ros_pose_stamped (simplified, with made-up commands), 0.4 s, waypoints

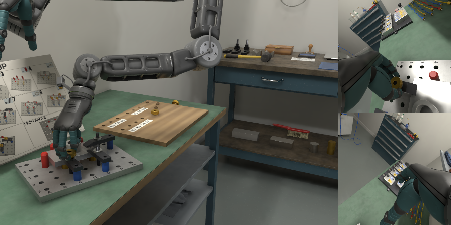R 634 -48 370, 0 0 -100, 100 0 0, 96, tips 15 -12 123, 21 106 124, 4 106 125, -13 107 122. L 479 -42 83, 0 0 -100, -100 -1 0, 28, tips 15 -24 124, 23 -68 126, 7 -68 126, -10 -40 66. Base. Camera 1220 391 471, -92 -21 -32, -22 97 1
right_pose: {position: {x: 0.6343, y: -0.0485, z: 0.3704}, orientation: {x: 0.707, y: 0.707, z: -0.001, w: 0.000}}
right_gripper: {position: 0.0960}
right_thumb: {thumb_x: 0.0149, thumb_y: -0.0120, thumb_z: 0.1231}
right_index: {index_x: 0.0211, index_y: 0.1057, index_z: 0.1242}
right_middle: {middle_x: 0.0040, middle_y: 0.1063, middle_z: 0.1253}
right_ring: {ring_x: -0.0125, ring_y: 0.1067, ring_z: 0.1216}
left_pose: {position: {x: 0.4794, y: -0.0423, z: 0.0834}, orientation: {x: -0.711, y: 0.703, z: 0.000, w: 0.002}}
left_gripper: {position: 0.0284}
left_thumb: {thumb_x: 0.0147, thumb_y: -0.0243, thumb_z: 0.1242}
left_index: {index_x: 0.0235, index_y: -0.0676, index_z: 0.1256}
left_middle: {middle_x: 0.0066, middle_y: -0.0678, middle_z: 0.1255}
left_ring: {ring_x: -0.0102, ring_y: -0.0399, ring_z: 0.0660}
base: {forward: 0.0000, left: 0.0000, turn_left: 0.000}

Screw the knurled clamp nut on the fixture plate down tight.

right_pose: {position: {x: 0.6344, y: -0.0476, z: 0.3705}, orientation: {x: 0.707, y: 0.707, z: 0.000, w: 0.000}}
left_pose: {position: {x: 0.4803, y: -0.0400, z: 0.0831}, orientation: {x: -0.421, y: 0.907, z: 0.004, w: 0.003}}
left_gripper: {position: 0.0101}
left_thumb: {thumb_x: 0.0156, thumb_y: -0.0388, thumb_z: 0.1209}
left_index: {index_x: 0.0225, index_y: -0.0614, index_z: 0.1234}
left_middle: {middle_x: 0.0056, middle_y: -0.0618, middle_z: 0.1233}
left_ring: {ring_x: -0.0102, ring_y: -0.0399, ring_z: 0.0619}
base: {forward: -0.0001, left: -0.0001, turn_left: 0.000}
